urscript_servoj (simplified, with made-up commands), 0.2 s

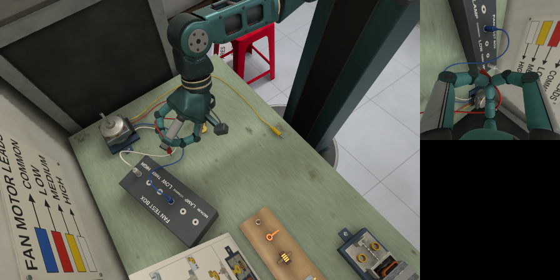R joints -3 0 94 18 -84 10, 504 72 135, 75 15 -64, 65 -32 69, 6, tips 0 -12 134, 9 5 135, -10 6 135. Torso joints 835. Base. Camera 490 364 623, -14 -45 -88, -88 47 -10
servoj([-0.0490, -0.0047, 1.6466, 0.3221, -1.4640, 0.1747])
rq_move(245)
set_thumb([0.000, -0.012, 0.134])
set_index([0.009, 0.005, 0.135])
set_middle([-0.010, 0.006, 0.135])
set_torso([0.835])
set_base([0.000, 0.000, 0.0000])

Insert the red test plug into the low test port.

servoj([-0.1408, 0.0841, 1.5003, 0.1865, -1.4067, 0.0116])
rq_move(255)
set_index([0.007, 0.004, 0.134])
set_middle([-0.007, 0.004, 0.133])
